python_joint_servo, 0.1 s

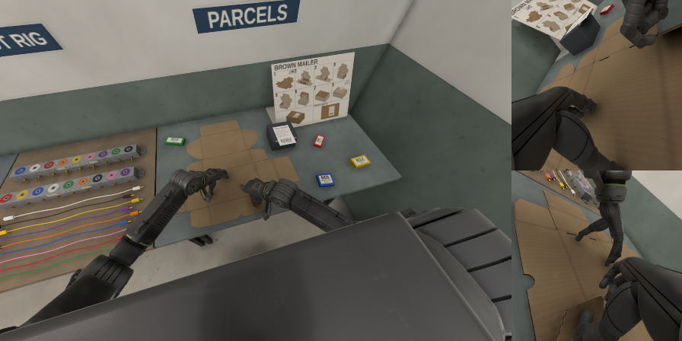R joints -5 29 -35 120 16 -54 7, 376 -71 36, 9 8 -99, 79 60 12, 24, tips 18 14 90, 13 66 91, 5 37 62, -8 34 55, -18 32 50. L joints 22 25 -47 94 37 -53 -8, 472 43 13, 2 -2 -100, -64 77 -3, 81, tips 14 9 103, 18 -89 104, 4 -90 105, -11 -90 102, -24 -88 86. Torso joints 856. Base. Head -16 58. Camera 115 -18 661, 50 -14 -85, -27 -96 0
right.servo_j([-0.083, 0.511, -0.612, 2.088, 0.280, -0.936, 0.126])
right.gripper.move(0.024)
right.move_thumb(0.018, 0.014, 0.090)
right.move_index(0.013, 0.066, 0.091)
right.move_middle(0.005, 0.037, 0.062)
right.move_ring(-0.008, 0.034, 0.055)
right.move_little(-0.018, 0.032, 0.050)
left.servo_j([0.377, 0.431, -0.824, 1.634, 0.643, -0.919, -0.136])
left.gripper.move(0.081)
left.move_thumb(0.014, 0.009, 0.103)
left.move_index(0.018, -0.089, 0.104)
left.move_middle(0.004, -0.090, 0.105)
left.move_ring(-0.011, -0.090, 0.102)
left.move_little(-0.024, -0.088, 0.086)
torso.move(0.856)
base.move(0.000, 0.000, 0.000)
head.move(-0.273, 1.020)

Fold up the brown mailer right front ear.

right.servo_j([-0.104, 0.441, -0.631, 1.986, 0.189, -0.865, 0.141])
right.gripper.move(0.026)
right.move_thumb(0.015, 0.012, 0.091)
right.move_middle(0.005, 0.037, 0.063)
right.move_ring(-0.009, 0.034, 0.056)
left.servo_j([0.378, 0.423, -0.831, 1.607, 0.647, -0.912, -0.145])
left.move_thumb(0.015, 0.006, 0.103)
left.move_middle(0.004, -0.090, 0.106)
